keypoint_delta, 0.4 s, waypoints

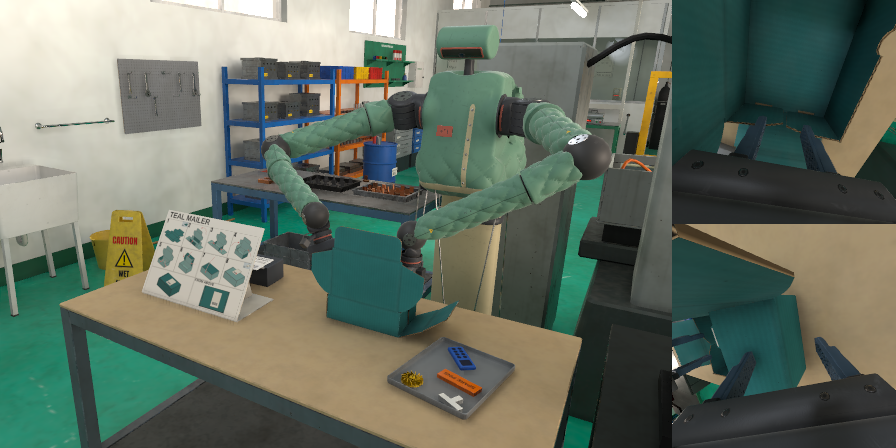R 7 631 1512, 31 90 -29, -83 41 37, 83. L 229 660 1402, 0 100 -1, 49 1 87, 48. Base. Camera 745, 1 29 96, 100 -2 0

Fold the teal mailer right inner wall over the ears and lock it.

R548532492438526489462483473 L500508499497500498501501506 B500500500
